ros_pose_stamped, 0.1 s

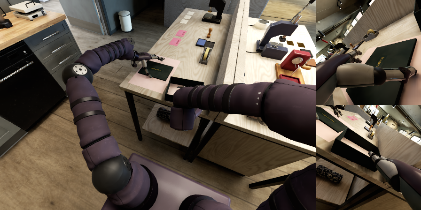R 420 44 907, 13 -2 -99, 98 -15 13, 32, tips 61 119 82, 27 159 110, 4 172 115, -18 161 111, -41 136 96. L 741 397 872, 24 -16 -96, -76 58 -29, 114, tips 109 -8 103, 27 -159 110, 3 -151 135, -16 -139 129, -35 -127 106. Camera 41 31 1488, 55 24 -80, 40 -92 0
right_pose: {position: {x: 0.4200, y: 0.0442, z: 0.9068}, orientation: {x: 0.759, y: 0.648, z: 0.044, w: 0.051}}
right_gripper: {position: 0.0319}
right_thumb: {thumb_x: 0.0609, thumb_y: 0.1188, thumb_z: 0.0823}
right_index: {index_x: 0.0274, index_y: 0.1594, index_z: 0.1097}
right_middle: {middle_x: 0.0043, middle_y: 0.1720, middle_z: 0.1153}
right_ring: {ring_x: -0.0183, ring_y: 0.1611, ring_z: 0.1112}
right_little: {little_x: -0.0412, little_y: 0.1360, little_z: 0.0957}
left_pose: {position: {x: 0.7410, y: 0.3972, z: 0.8717}, orientation: {x: -0.438, y: 0.887, z: -0.129, w: 0.074}}
left_gripper: {position: 0.1142}
left_thumb: {thumb_x: 0.1093, thumb_y: -0.0077, thumb_z: 0.1028}
left_index: {index_x: 0.0268, index_y: -0.1591, index_z: 0.1096}
left_middle: {middle_x: 0.0034, middle_y: -0.1509, middle_z: 0.1348}
left_ring: {ring_x: -0.0161, ring_y: -0.1392, ring_z: 0.1291}
left_little: {little_x: -0.0355, little_y: -0.1275, little_z: 0.1063}

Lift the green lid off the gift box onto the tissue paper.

right_pose: {position: {x: 0.4204, y: 0.0439, z: 0.9086}, orientation: {x: 0.759, y: 0.648, z: 0.043, w: 0.050}}
right_thumb: {thumb_x: 0.0610, thumb_y: 0.1186, thumb_z: 0.0829}
right_index: {index_x: 0.0273, index_y: 0.1594, index_z: 0.1098}
right_middle: {middle_x: 0.0043, middle_y: 0.1711, middle_z: 0.1162}
right_ring: {ring_x: -0.0185, ring_y: 0.1612, ring_z: 0.1113}
left_pose: {position: {x: 0.7414, y: 0.3977, z: 0.8725}, orientation: {x: -0.437, y: 0.887, z: -0.129, w: 0.078}}
left_thumb: {thumb_x: 0.1073, thumb_y: -0.0068, thumb_z: 0.1038}
left_middle: {middle_x: 0.0034, middle_y: -0.1555, middle_z: 0.1313}
left_ring: {ring_x: -0.0160, ring_y: -0.1402, ring_z: 0.1286}
left_little: {little_x: -0.0357, little_y: -0.1288, little_z: 0.1050}
